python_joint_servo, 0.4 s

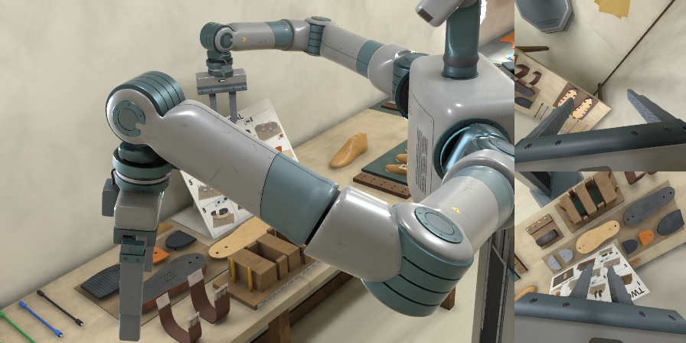R joints 92 69 -79 108 -86 101 -57, 536 -446 297, 2 1 -100, 99 10 2, 35. L joints 115 60 -84 82 -85 108 -157, 623 500 490, 20 0 -98, 0 100 0, 128. Torso joints 749. Base. Camera 452 1179 1001, 0 -89 -46, -100 4 -8
right.servo_j([1.613, 1.212, -1.386, 1.884, -1.497, 1.756, -0.994])
right.gripper.move(0.035)
left.servo_j([2.013, 1.047, -1.474, 1.428, -1.491, 1.885, -2.743])
left.gripper.move(0.128)
torso.move(0.749)
base.move(0.000, 0.000, 0.000)

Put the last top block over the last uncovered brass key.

right.servo_j([1.622, 1.033, -1.419, 1.651, -1.668, 1.700, -0.416])
left.servo_j([2.016, 1.045, -1.473, 1.423, -1.490, 1.889, -2.744])
torso.move(0.746)
